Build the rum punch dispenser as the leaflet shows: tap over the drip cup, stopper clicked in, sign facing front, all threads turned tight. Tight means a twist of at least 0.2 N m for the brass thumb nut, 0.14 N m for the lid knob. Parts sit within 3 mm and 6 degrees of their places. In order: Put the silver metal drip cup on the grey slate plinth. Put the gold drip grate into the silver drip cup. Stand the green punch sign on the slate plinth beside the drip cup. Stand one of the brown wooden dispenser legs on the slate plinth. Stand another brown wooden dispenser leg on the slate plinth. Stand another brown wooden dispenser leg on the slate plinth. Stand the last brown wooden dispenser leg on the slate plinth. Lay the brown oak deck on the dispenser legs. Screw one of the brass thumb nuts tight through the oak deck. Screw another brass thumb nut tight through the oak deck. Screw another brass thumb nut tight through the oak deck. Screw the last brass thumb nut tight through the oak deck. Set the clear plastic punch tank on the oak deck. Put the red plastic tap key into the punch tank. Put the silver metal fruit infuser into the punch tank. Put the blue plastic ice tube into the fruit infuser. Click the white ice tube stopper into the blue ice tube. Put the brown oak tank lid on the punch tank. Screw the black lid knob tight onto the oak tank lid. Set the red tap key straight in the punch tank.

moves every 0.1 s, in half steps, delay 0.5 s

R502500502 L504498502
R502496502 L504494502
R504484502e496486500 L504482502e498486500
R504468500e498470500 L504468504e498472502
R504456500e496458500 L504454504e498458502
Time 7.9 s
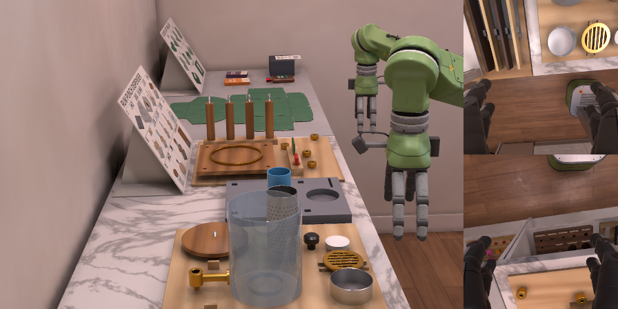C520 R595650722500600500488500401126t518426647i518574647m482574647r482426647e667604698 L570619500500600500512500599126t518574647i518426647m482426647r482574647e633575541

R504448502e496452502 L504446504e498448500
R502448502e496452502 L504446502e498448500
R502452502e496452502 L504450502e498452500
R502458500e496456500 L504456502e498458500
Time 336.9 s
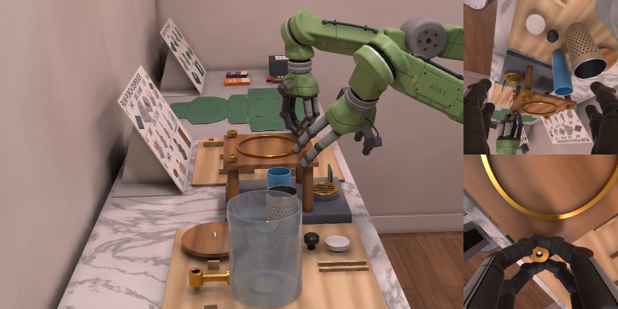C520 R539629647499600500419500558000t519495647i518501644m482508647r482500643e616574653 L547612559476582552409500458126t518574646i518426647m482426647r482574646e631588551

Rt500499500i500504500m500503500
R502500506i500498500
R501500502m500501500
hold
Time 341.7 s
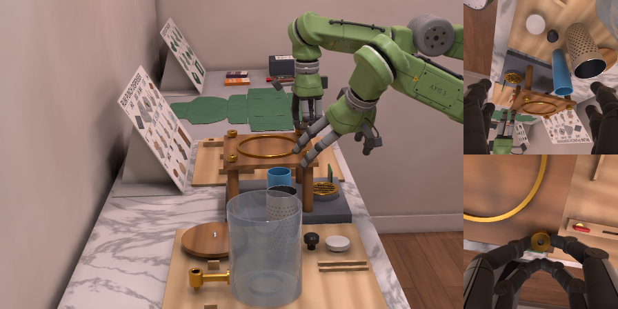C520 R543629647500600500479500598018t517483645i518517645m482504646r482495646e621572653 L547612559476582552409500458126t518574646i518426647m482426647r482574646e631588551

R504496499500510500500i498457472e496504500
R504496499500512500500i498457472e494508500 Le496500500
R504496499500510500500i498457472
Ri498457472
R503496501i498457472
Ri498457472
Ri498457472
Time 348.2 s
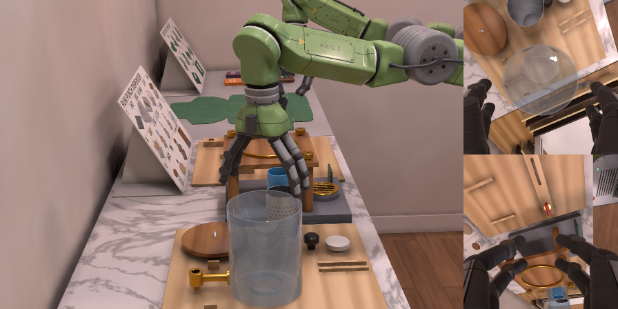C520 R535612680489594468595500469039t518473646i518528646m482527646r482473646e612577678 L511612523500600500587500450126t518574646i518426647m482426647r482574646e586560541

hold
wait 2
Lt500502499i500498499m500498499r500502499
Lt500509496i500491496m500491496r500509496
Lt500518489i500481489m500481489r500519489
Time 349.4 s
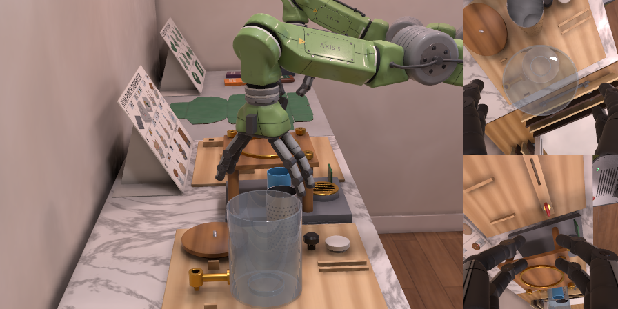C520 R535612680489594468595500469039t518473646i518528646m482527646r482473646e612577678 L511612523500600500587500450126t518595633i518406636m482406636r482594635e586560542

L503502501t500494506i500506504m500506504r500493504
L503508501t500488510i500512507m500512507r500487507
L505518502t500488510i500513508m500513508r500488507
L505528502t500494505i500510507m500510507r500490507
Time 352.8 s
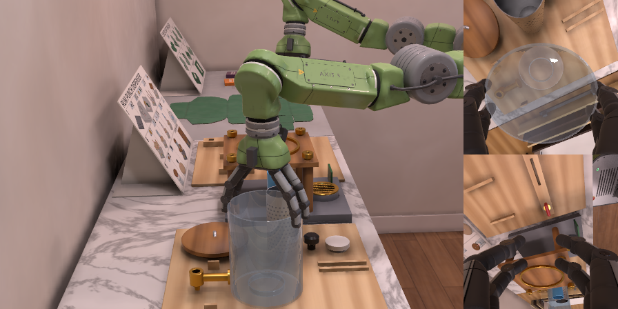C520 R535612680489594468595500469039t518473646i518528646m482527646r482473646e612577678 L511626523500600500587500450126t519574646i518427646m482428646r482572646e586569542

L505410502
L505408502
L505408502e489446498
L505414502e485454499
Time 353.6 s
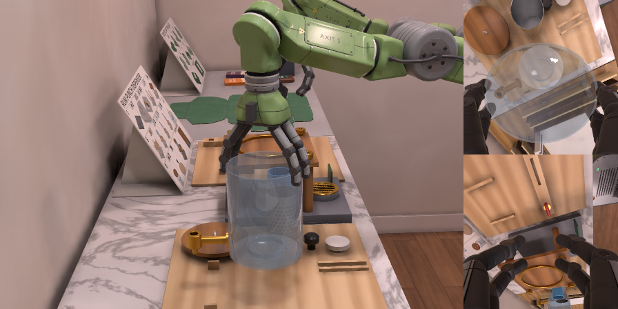C520 R535612680489594468595500469039t518473646i518528646m482527646r482473646e612577678 L511602523500600500587500450126t519574646i518427646m482428647r482572646e585554541

L505474502
L505484502t498471505i501549505m501548504r501452505
hold
hold
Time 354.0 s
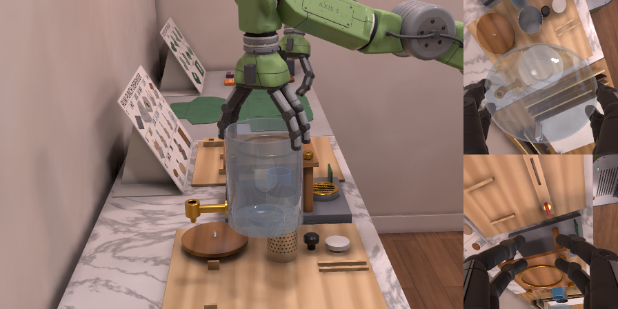C520 R535612680489594468595500469039t518473646i518528646m482527646r482473646e612577678 L511586523500600500586500450126t519574646i518427646m482428647r482572646e584545541

hold
Lt499471506i501549505m501548505r501452505
L507494502i501549505m501548505r501452505
Li501549505m501547505r501452505
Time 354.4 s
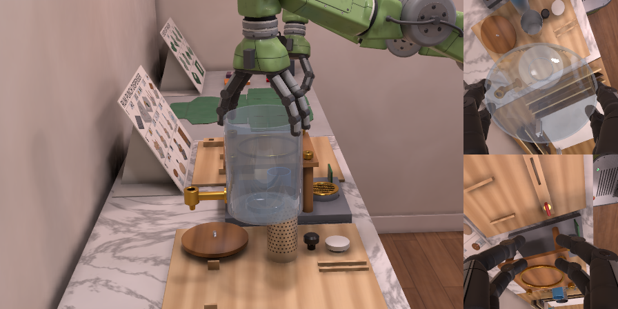C520 R535612680489594468595500469039t518473646i518528646m482527646r482473646e612577678 L511583523500600500587500450126t519574646i518427646m482428647r482572646e584542541

L508494503i501549505m501547505r501453505
Li501549505m501547505r501452505
Li501549505m501547505r501452505
Li501549505m501547505r501452505
Li501549505m501547505r501452505
L504492509501506502500i501549505m501547505r501452505
L501492519501516502500i501549505m501547505r501452505
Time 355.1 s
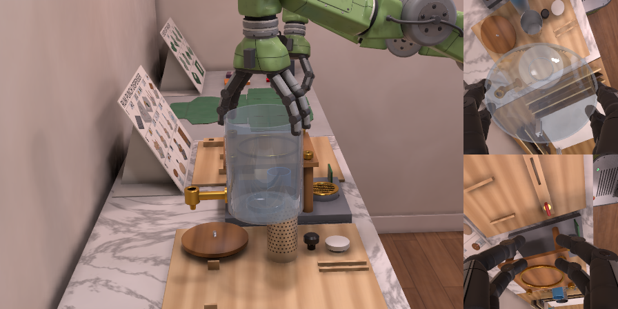C520 R535612680489594468595500469039t518473646i518528646m482527646r482473646e612577678 L511583523500600500587500450126t519574645i518427646m482428647r482572646e584543541

L495492538502532499500i502549505m502547505r502452505
L491492555502548499500t498470506i502549505m502547505r502452505
L490492574502564499500i502549505m502547505r502452505
L490492592502580499500i502549505m502547505r502452505
L493490605503590501500i502549505m502547505r502453505
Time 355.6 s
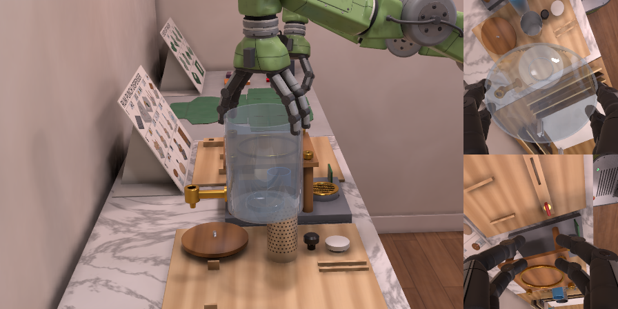C520 R535612680489594468595500469039t518473646i518528646m482527646r482473646e612577678 L511583524500600500584501445126t519574645i518427646m482428647r482573646e584543542

L499490610501594502500i502549505m502547505r502453505
L504490612500596500500i502549505m502547505r502453505
L507490613500596500500i502549505m502547505r502453505
L511490613501596502500i502549505m502547505r502453505e498502561
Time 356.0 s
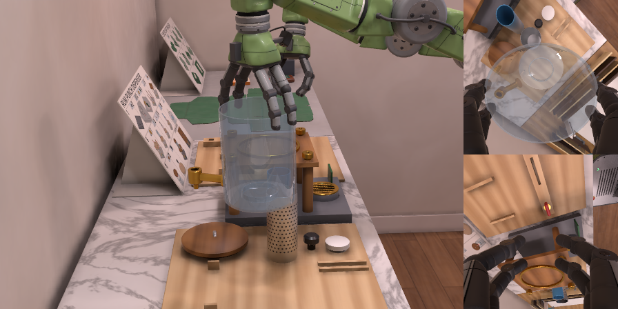C520 R535612680489594468595500469039t518473646i518528646m482527646r482473646e612577678 L508582539502600502550501413126t519574645i518427646m482428647r482572646e581542549

L515492612501594502500i502549505m502547505r502452505e504500561
L519494611501594502500i502549505m502547505r502452505e506500560
L522494609501594502500i502549505m502547505r502452505e508500559
L524496608501594502500i502549505m502547505r502452505e507500557
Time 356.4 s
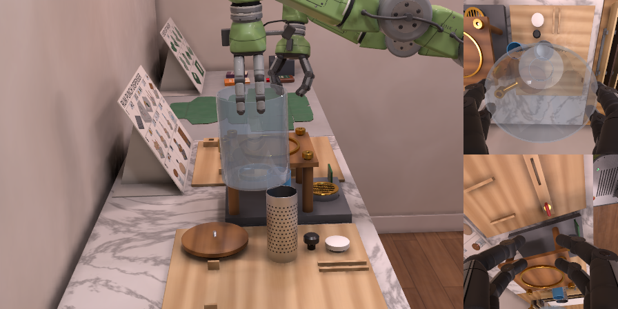C520 R535612680489594468595500469039t518473646i518528646m482527646r482473646e612577678 L507581563502600500480501402126t519574645i518427646m482428647r482572646e579544561

L526496608501594502500i502549505m502547505r502452505e507500557
L527500603503590501500i502549505m502547505r502452505e505498554
L526502595503584501500i502549505m502547505r502452505e504498550
L522504581502574499500i502549505m502547505r502452505e502500544
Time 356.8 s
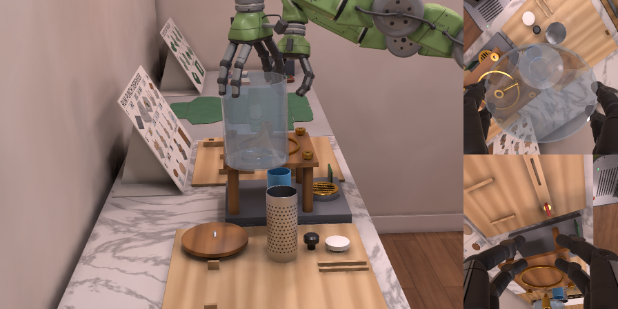C520 R535612680489594468595500469039t518473646i518528646m482527646r482473646e612577678 L509581587501600499421500439126t519574645i518427646m482428647r482572646e581544574

L520504569500564500500i502549505m502547505r502452505e500500539
L518504553500550500500i502549505m502547505r502452505e501498532
L516502541502540499500i502549505m502547505r502452505e500496523
L512500525502526499500i502549505m502547505r502452505e499496515
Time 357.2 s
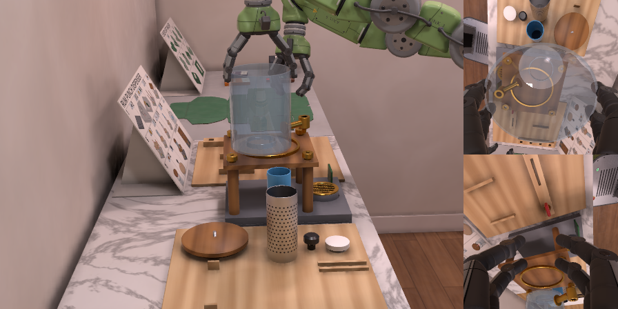C520 R535612680489594467595500469039t518473646i518528646m482527646r482473646e612577678 L514582610500600499400500502126t519574645i518427646m482428647r482572646e584544586

L509496514503516501500i502549505m502547505r502452505e499498509
L508496503i502549505m502547505r502452505e498500505
L506496498500502500500i502549505m502547505r502452505e497498503
L507496495i502549505m502547505r502452505e496496501
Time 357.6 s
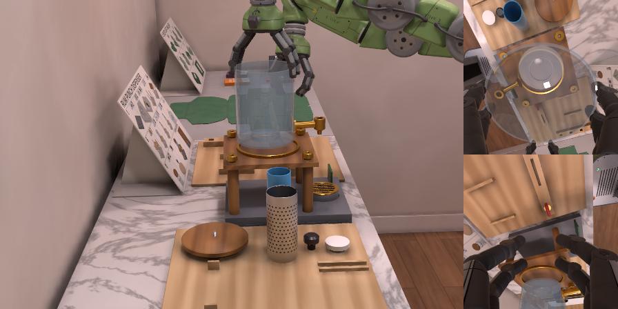C520 R535612680489594467595500469039t518473646i518528646m482527646r482473646e612577678 L517584624500600500410500544126t519574645i518427646m482428646r482573646e584544593

Li502549505m502547505r502452505e498496501
Li502549505m502547505r502452505
Li502549505m502547505r502452505
L507500495i502549505m502547505r502453505
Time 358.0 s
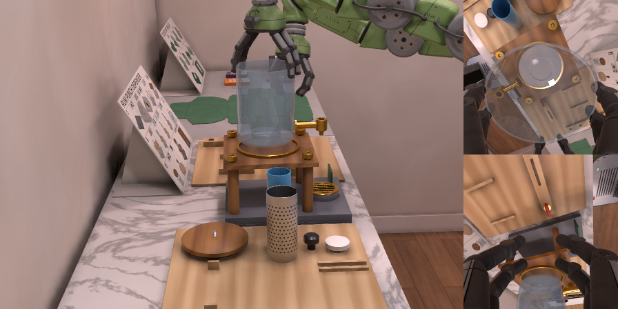C520 R535612680489594467595500469039t518473646i518528646m482527646r482473646e612577678 L517584626500600500413500548126t519574645i518427646m482428646r482573646e584545594

L508506493i502549505m502546505r502453505
L510512492502502499500i502549505m502546505r502452505
L510514492i502549505m502546505r502452505
L509516495i502549505m502546505r502453505
L507512495i502549505m503546505r503453505
L506508498i503549505m503546505r503453505
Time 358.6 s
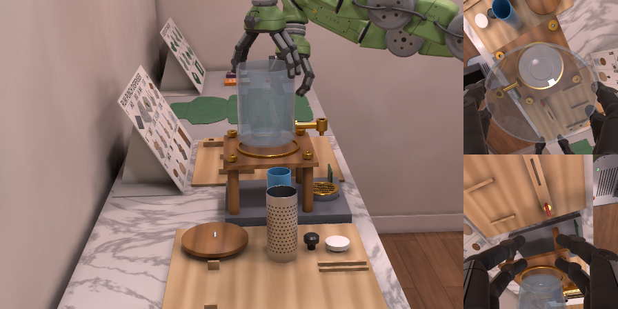C520 R535612680489594467595500469039t518473646i518528646m482527646r482473646e612577678 L517585625500600500412500548126t519574645i518427646m482428646r482573646e585546594

L506504498i503549505m503546505r503453505
Li503549505m503546505r503453505
L507498495i503549505m503546505r503453505
Li503549505m503546505r503453505
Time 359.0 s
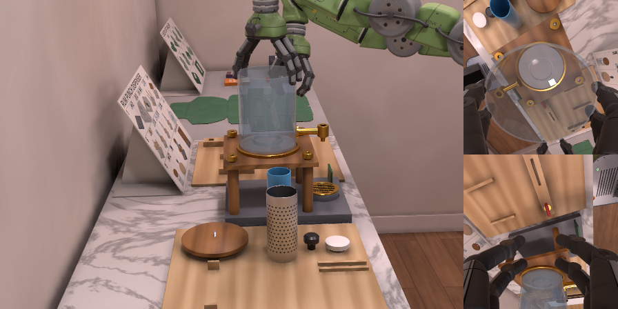C520 R535612680489594467595500469039t518473646i518528646m482527646r482473646e612577678 L518589625500600501413500549126t519574645i518427646m482428646r482573646e585550593

Li503549505m503546505r503452505
Rt500502500i500498500m500498500r500502500 L505502496t498477505i502537506m502535506r502464506
R505506496500498500500t500503499i500495499m500495499r500505499 Lt499493503i501512504m501512504r501488504
R505518492498494501500t500512497i500482495m500482495r500518495 Lt500501500i500500501m500500501r500501500
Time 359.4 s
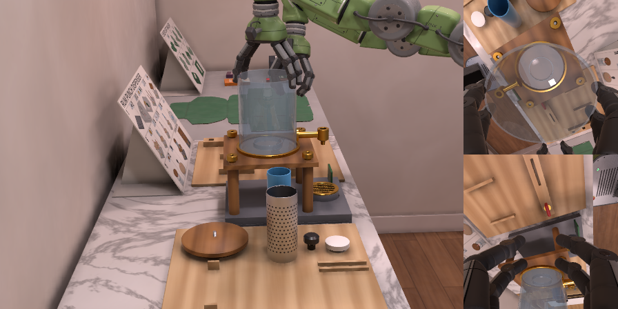C520 R535612680489594467595500469039t518473646i518528646m482527646r482473646e612577678 L518590625500600501413500549126t519574645i518427646m482428646r482573646e585550593

R507536485498490501500t500501500i500498500m500498500r500502500 Lt500501500i500499500m500499500
R507554480496486501500t500509498i500488497m500488497r500512497 Lt500501500i500499500m500499500r500500501
R510574475494480502500t500495502i500508503m500508503r500492503 Lt500501500i500499500m500499500r500500501
R510584470494476502500i500506502 Lt500504498i500496498m500496498r500503499
R510582470494478502500 L505494496t500509495i500490494m500490494r500508495
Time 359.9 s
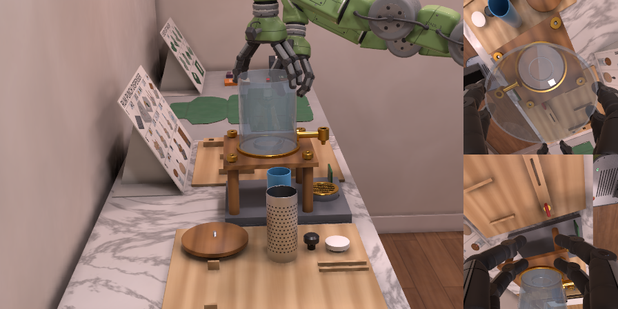C520 R536614680490594467596500471029t518477645i518522645m482522645r482478645e613578677 L518590625501600500413500549126t519576645i518426646m482426646r482575645e585550593

R511574472494480502500 L505482496t500508495m500489493r500509493
R510560477496484501500 L505466496t500504498i500495497m500494496r500506496
R508544482496486501500 L505458496502500499500r500502499
R506528489498492501500 L506466493506496500500t500499500
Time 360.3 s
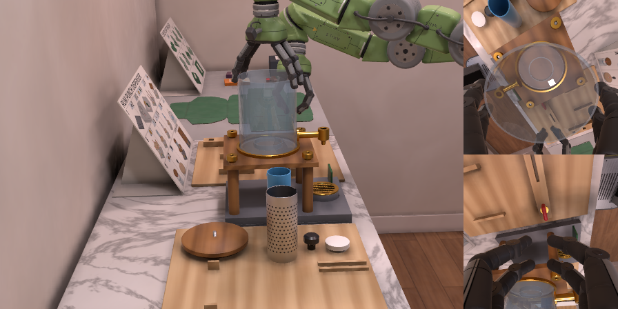C520 R537629675494592462599500485027t518478646i518521646m482521646r482479646e613587676 L518590625500600501413500549126t519579644i518422645m482423645r482578645e585550593

R505518492500496500500 L505480485513490499500
R502506495500498500500 L501490463521480498500
L500492438526470496500
R503496497 L504502409530462495500
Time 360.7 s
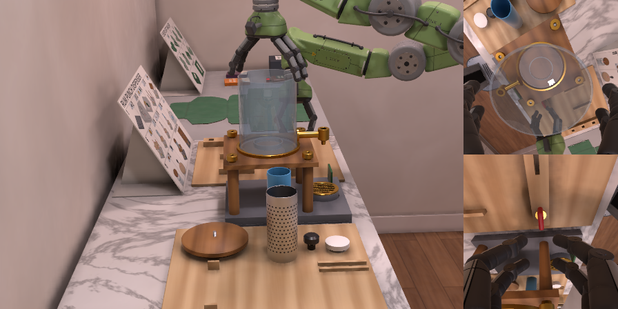C520 R539644670499591458600500499033t518475647i518524647m482524647r482476647e614593675 L518584625501600502413500549126t519586640i518415640m482415640r482586640e585545593

L512510391530458495500
L522522384528458494500
L531532390523462493500
L540542397519464495500
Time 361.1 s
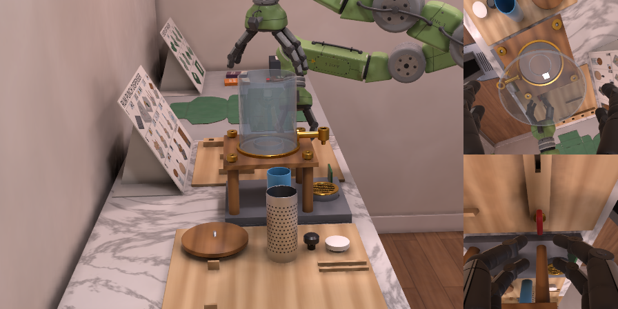C520 R539646670500591458600500500033t518475647i518524647m482524647r482476647e613594675 L517582616500598517406495532126t519585640i518415640m482415640r482585640e586546585

L547548405519466495500
L554552411518468497500
Re496498500 L557556414516470498500e567572457
Re496496501 L562558421515474499500e564580465
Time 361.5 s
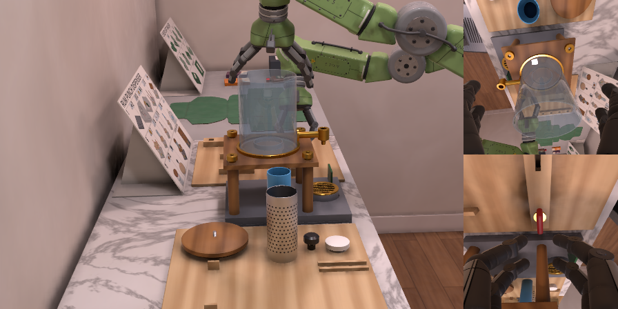C520 R539646669500591458600500500033t518475647i518524647m482524647r482476647e614594674 L520586596496594534400494505126t519585640i518415640m482415640r482585640e595556567

L561558430515476499500
L557552442513480499500
L551544453510484498500
L542534465508488499500
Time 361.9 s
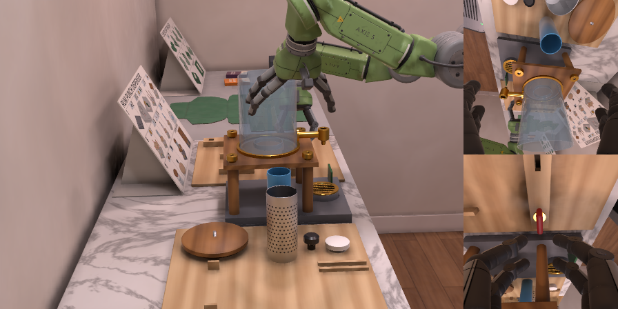C520 R539645669500591458600500500033t518475647i518524647m482524647r482476647e613594675 L531597576487588545402496480126t519585640i518415640m482415640r482585640e610571555

L534526472506490500500
L525518482504494500500
L515512490502496499500
Re496506501 Le490542495
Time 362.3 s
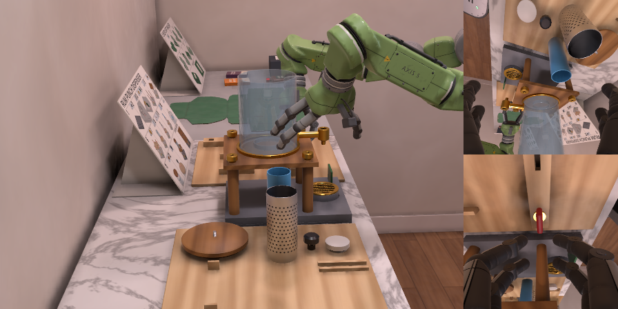C520 R539645669500591458600500500033t518475647i518524647m482524647r482476647e613593675 L542607563480584551407499464126t519585640i518415640m482415640r482585640e624583551

L504500499
Le488530496
hold
hold
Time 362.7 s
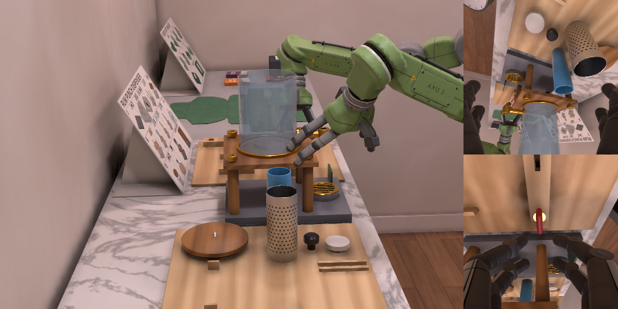C520 R539645669500591458600500500033t518475647i518524647m482524647r482476647e613593675 L547612559476582552409500459126t519585640i518415640m482415640r482585640e631587550

R502504499e500488500
R502512499e498492501 Le498494501
R502524499
R504534499
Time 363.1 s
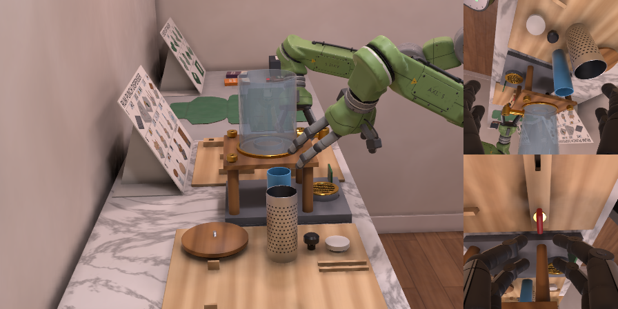C520 R539646669500591458600500500033t518475647i518524647m482524647r482476647e613594675 L547612559477582552409500459126t519585640i518415640m482415640r482585640e630590550

R502532499
R502530499
R502520499
R504510499
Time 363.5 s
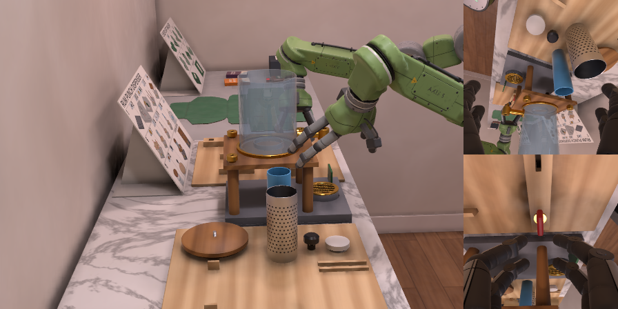C520 R539649669500591458600500500033t518475647i518524647m482524647r482476647e613594674 L548612559477582552409500459126t519585640i518415640m482415640r482585640e630589550

hold
hold
R503498501
hold
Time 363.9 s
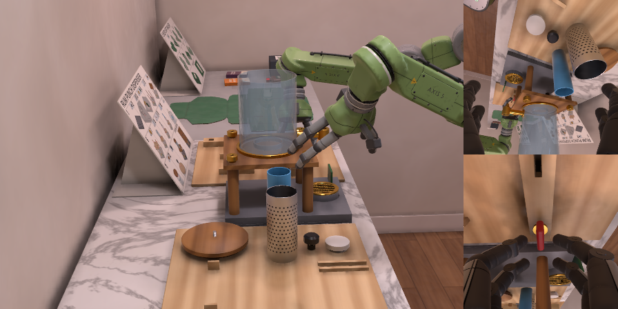C520 R538655669500591458600500500033t518475647i518524647m482524647r482476647e613596674 L547612559477582552409500459126t519585640i518415640m482415640r482585640e630589550

Rt500503500i500497500m500497500r500503500
Rt500505500i500495500m500494500r500506500
Rt500505500
Rt500505500i500495500m500494500r500506500
Rt500505500i500495500m500494500r500506500
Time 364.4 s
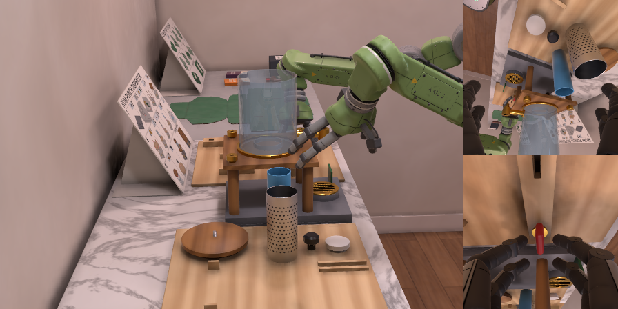C520 R539656669500591458600500500033t518475647i518524647m482524647r482476647e613596674 L547612559477582552409500459126t519585640i518415640m482415640r482585640e630589550

Rt500505500i500495500m500494500r500506500
Rt500505500i500495500m500494500r500506500
Rt500505500i500495500m500494500r500506500
Rt500505500i500495500m500494500r500506500
Rt500505500i500495500m500494500r500506500
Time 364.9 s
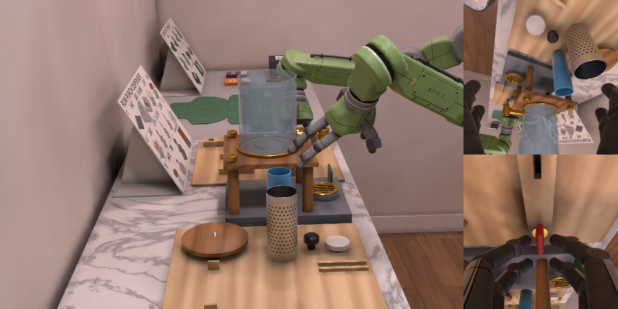C520 R539656669500591458600500500021t518482647i518519647m482518647r482482647e613596674 L547612559477582552409500459126t519585640i518415640m482415640r482585640e630589550

Rt501500500i500499500m500494500r500506500
Rt500506497i500491496m500492496r500508496
Rt500512494i500482491m500484491r500516491
Rt500518491i500475487m500477486r500523486
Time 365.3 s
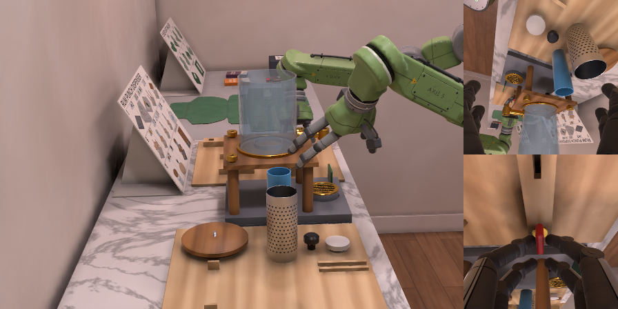C520 R539656669500591458600500500009t518488647i518513647m482511647r482489647e613596674 L547612559477582552409500459126t519585640i518415640m482415640r482585640e630589550

R502496499m500479487r500522487
R502492499m500478488
R502486499
R503478501m500479488
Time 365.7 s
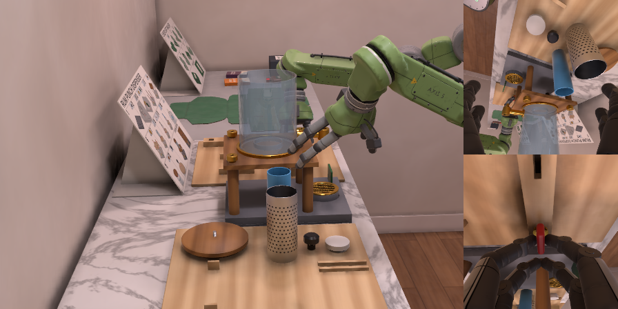C520 R539656669500591458600500500006t518489647i518511647m482506647r482494647e613596674 L547612559477582552409500459126t519585640i518415640m482415640r482585640e630589550

R504470500
R504464500
R504464500500498500500
R502472499
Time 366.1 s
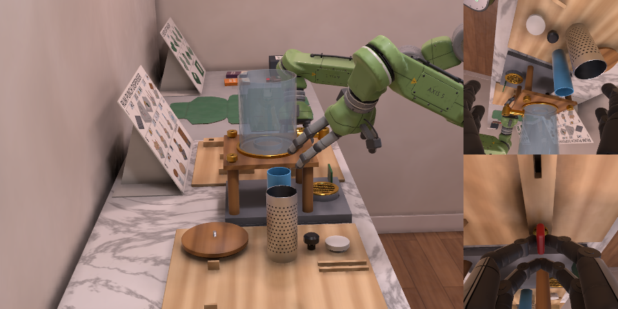C520 R539655669500591458600500500004t519490646i518511646m482505646r482495646e613596674 L547612559477582552409500459126t519585640i518415640m482415640r482585640e630589550

R502482499
hold
hold
hold
